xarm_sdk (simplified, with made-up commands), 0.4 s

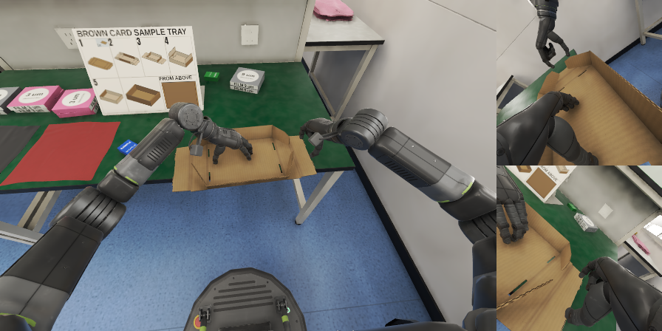R 542 -256 60, 11 4 -99, 97 20 11, 43, tips 15 7 124, 15 87 125, 6 44 74, -10 40 65, -21 39 59. L 540 -1 15, 1 -3 -100, -8 100 -3, 96, tips 15 12 122, 21 -105 124, 4 -106 125, -12 -106 122, -28 -104 103. Base. Head -6 46. Camera 147 -9 529, 57 -7 -82, -10 -99 2
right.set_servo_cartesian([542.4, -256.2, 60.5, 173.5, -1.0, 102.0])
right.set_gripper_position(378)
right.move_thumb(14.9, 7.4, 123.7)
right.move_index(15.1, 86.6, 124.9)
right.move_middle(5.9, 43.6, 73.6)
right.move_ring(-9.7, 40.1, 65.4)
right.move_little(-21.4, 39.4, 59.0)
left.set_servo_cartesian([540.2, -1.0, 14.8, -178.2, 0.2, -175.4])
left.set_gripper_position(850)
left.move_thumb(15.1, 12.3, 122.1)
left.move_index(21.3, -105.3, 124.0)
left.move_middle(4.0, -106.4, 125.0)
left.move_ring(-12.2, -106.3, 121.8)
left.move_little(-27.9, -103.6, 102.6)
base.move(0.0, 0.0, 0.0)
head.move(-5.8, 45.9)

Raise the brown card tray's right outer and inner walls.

right.set_servo_cartesian([522.9, -274.5, 54.5, 168.2, -1.9, 116.3])
right.set_gripper_position(332)
right.move_thumb(15.2, 11.0, 113.3)
right.move_index(15.3, 81.2, 111.1)
right.move_middle(5.9, 43.6, 74.8)
right.move_ring(-9.7, 40.0, 66.6)
right.move_little(-21.3, 39.4, 60.2)
left.set_servo_cartesian([539.3, -0.3, 4.9, -178.6, -0.3, -175.2])
left.set_gripper_position(781)
left.move_thumb(14.8, 7.4, 123.1)
left.move_index(21.3, -105.4, 123.9)
left.move_middle(2.0, -104.5, 126.9)
left.move_ring(-12.2, -106.5, 121.7)
left.move_little(-28.2, -105.2, 102.2)
head.move(-5.9, 45.9)
